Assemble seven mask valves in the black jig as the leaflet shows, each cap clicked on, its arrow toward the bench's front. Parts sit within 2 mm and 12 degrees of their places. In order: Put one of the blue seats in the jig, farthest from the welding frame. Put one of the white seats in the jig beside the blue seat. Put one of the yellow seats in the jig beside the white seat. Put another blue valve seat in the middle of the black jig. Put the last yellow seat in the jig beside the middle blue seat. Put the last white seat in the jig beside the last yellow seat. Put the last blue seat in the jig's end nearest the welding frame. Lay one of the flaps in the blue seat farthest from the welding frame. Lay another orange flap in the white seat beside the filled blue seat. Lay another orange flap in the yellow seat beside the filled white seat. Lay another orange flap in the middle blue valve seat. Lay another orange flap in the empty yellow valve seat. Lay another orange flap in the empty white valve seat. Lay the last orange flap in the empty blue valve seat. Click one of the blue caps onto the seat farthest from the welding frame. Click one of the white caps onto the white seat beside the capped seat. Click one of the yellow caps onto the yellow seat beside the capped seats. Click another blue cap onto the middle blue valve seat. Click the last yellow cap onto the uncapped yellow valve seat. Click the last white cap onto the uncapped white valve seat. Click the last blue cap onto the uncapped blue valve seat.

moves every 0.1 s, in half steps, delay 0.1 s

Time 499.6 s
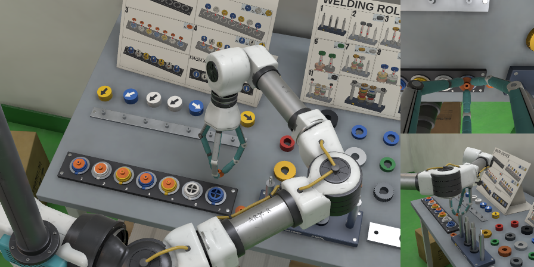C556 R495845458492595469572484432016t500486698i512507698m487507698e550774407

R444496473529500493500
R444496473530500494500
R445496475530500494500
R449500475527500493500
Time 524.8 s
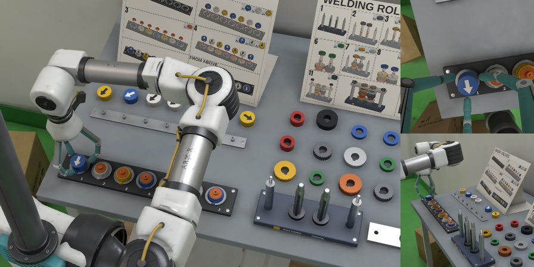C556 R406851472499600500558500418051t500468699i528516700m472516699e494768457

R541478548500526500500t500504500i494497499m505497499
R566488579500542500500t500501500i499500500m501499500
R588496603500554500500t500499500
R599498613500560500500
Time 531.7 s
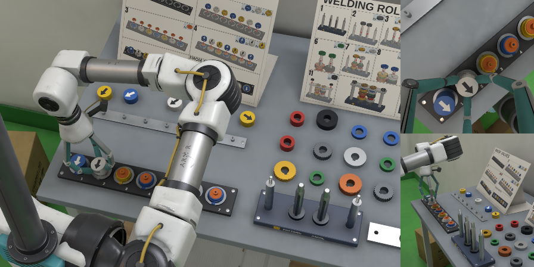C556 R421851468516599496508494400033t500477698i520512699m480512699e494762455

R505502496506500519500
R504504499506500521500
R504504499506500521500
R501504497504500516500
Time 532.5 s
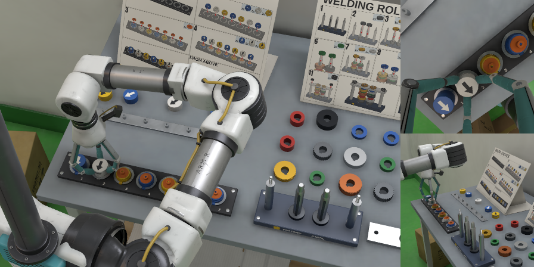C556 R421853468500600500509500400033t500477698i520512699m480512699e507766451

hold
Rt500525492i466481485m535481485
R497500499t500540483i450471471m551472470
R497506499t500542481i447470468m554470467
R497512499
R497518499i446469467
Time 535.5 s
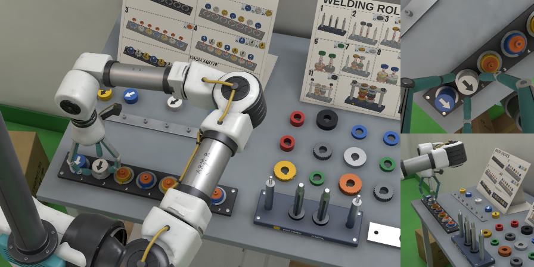C556 R421850468500600500509500400051t500468699i528516700m473516700e507765451

R492478572t500501500i499499500
R490488616
R489496651
R489498668
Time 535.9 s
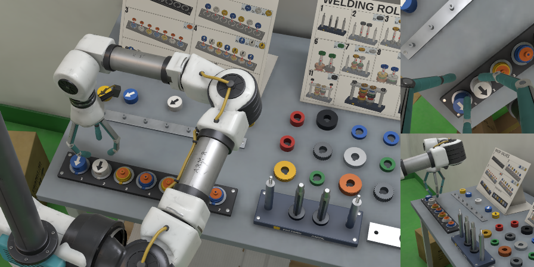C556 R420846481500600500509500400048t500469699i527515700m474515700e504764452

R490498674
R489498677
R489498672
R491502661
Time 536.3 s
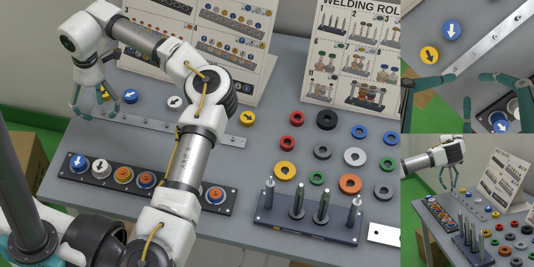C556 R419846509500600499509499400048t500469699i527515700m474515700e492768457

R491514624
R494526582
R497526542
hold
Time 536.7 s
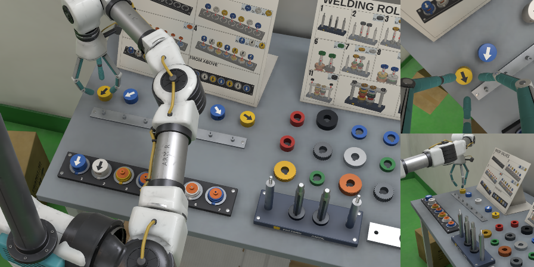C556 R418849529500600499509499400048t500469699i527515700m474515700e476772461

hold
R497500499
hold
hold
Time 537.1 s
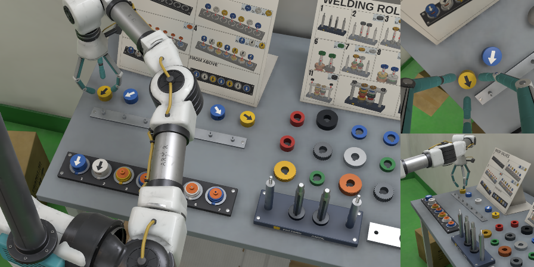C556 R418850531500600500509500400048t500469699i527515700m474515700e475773461

R497516499
R497532499
R499542496
R499536498t500502500i498499500m501499500
R499524498t500504499i493497498m506497498
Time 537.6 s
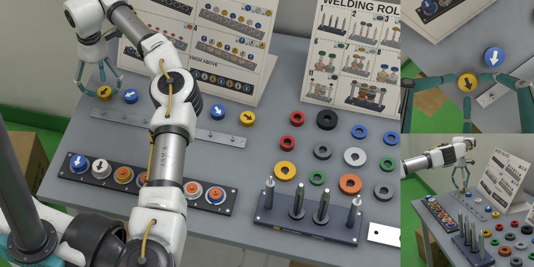C556 R418853531500600500508500400048t500469699i527515700m474515700e474775462

R497516499t500501500i499500500m501500500
hold
Rm498501501
Ri501500500
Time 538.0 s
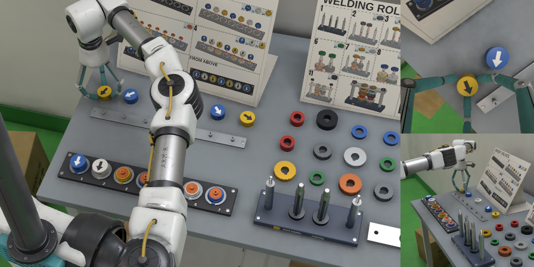C556 R418858531500600500509500400044t500471699i524514699m476514699e474777462

Rt500504500i495497500m504497500
hold
Rt500504500m504498500
Rt500504500i495497500m504498500
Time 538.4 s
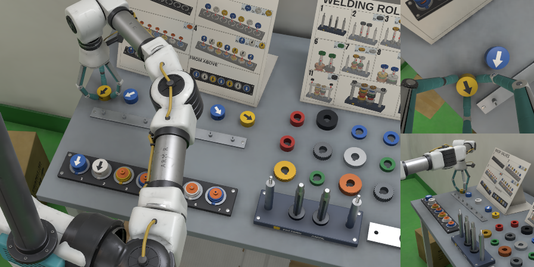C556 R418858531500600500508500400038t500474699i522512700m478512699e474777462

Rt500502500i496497499m504498499
R499498498t500508498i488493496m512493496
Rt500514495i480489492m519489493
Rt500517494i478488491m521488492
Rt500515495i479488492
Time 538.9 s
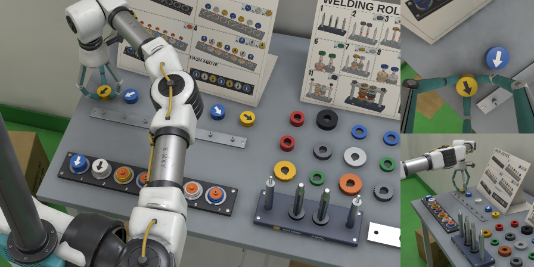C556 R418858531500600500508500400033t500477699i519512699m479511699e474777462

hold
Rm522488492
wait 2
R499486498
R499472496
R501450487500498500500
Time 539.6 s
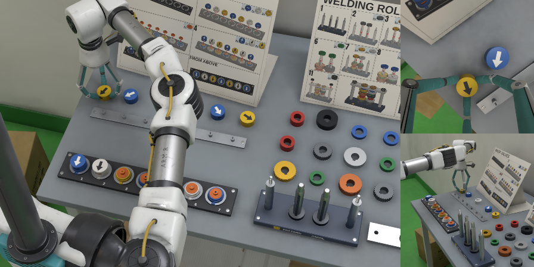C556 R418858531500600500508500400033t500477698i519512699m479511699e475777462

R505434470500496500500
R515432436500490500500
R526442397500484500500
R533464368500478500500
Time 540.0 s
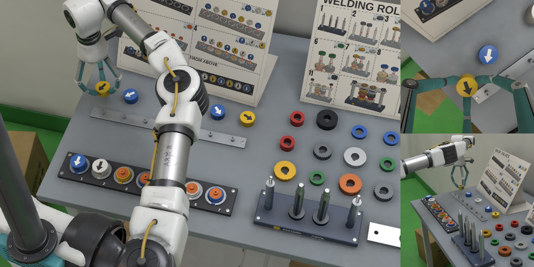C556 R419849527500600500511500401033t500477698i519512699m479511699e479772461

R538480351498476501500
R540492346498474501500e613478455
R541498344497474499500t500514496i480487492m522489492
R541500344497474499500
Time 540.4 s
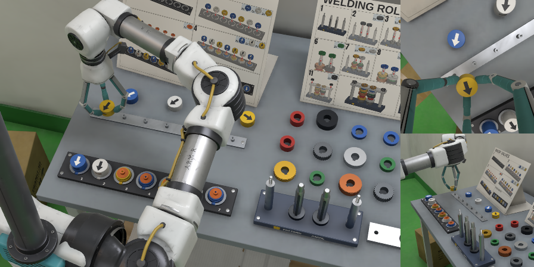C556 R425844505500600502523502403033t500477698i519512699m479511699e499766454

R539498344496474500500
R536498348496476500500
R534502357496476500500
R525510389497482499500
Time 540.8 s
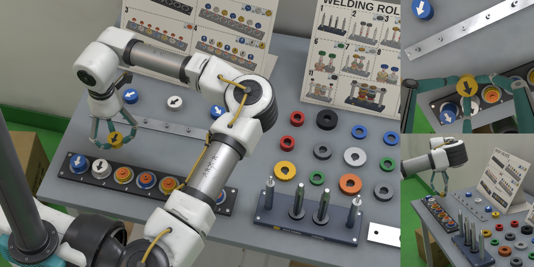C556 R431844483500600502536502407033t500477698i519511699m480511699e514764446

R515520425497488499500
R506518461
hold
hold
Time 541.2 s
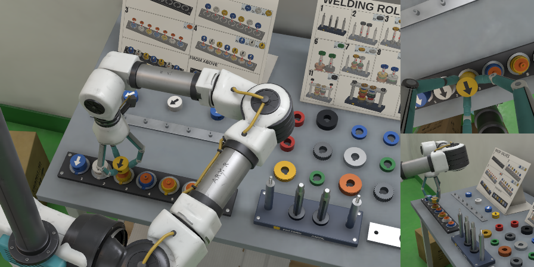C556 R435847465500600501545501411033t500477698i519511699m480511699e520765442

hold
hold
R492506501496500491500
R486514501494500481500
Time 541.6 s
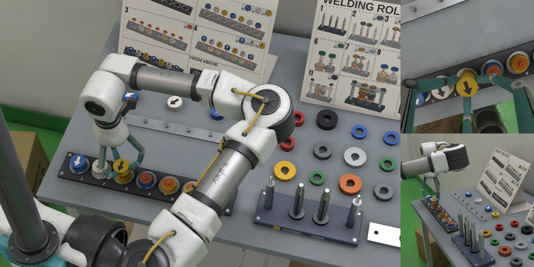C556 R436847464500600500545500411033t500477698i519511699m480511699e521765442

R482518503491500473500
R482518503493500473500
R490514502496500478500
R496508500
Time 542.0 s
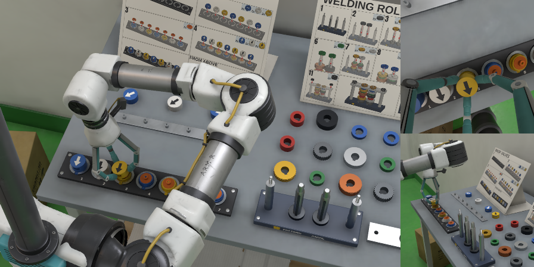C556 R434850464513599496544490411033t500477698i519511699m480511699e511764448

R501506497
R506502498500500500500
R506502498501500504500
R506500498502500510500
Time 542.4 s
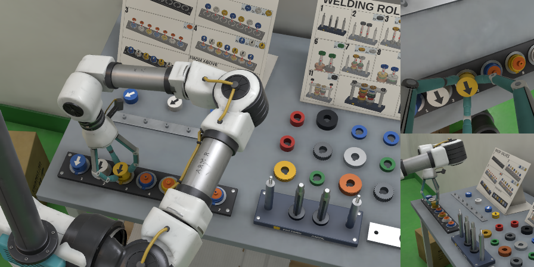C556 R435851464517598495544488411033t500477698i519511699m480511699e508763450

R505502496503500514500
R505502496506500519500
R505504496506500521500
R503504497506500521500
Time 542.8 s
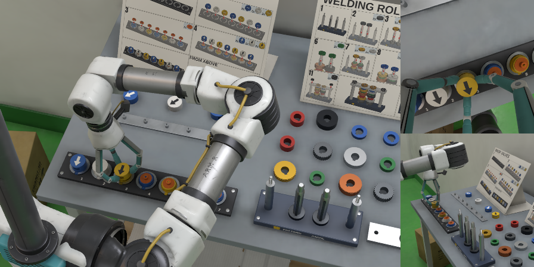C556 R436852464509600498545494411033t500477698i519511699m480511699e513765447

R501502497504500516500
hold
hold
hold
